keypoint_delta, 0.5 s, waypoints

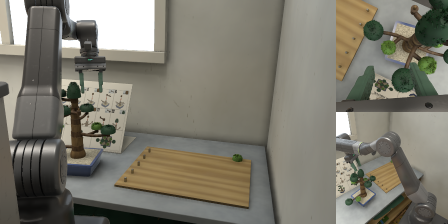R -277 271 1149, 9 94 -34, -96 0 -28, 54. Base. Camera 555, 1 29 96, 100 -2 0

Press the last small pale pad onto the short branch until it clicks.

R660550499538489544582489474 B500500500
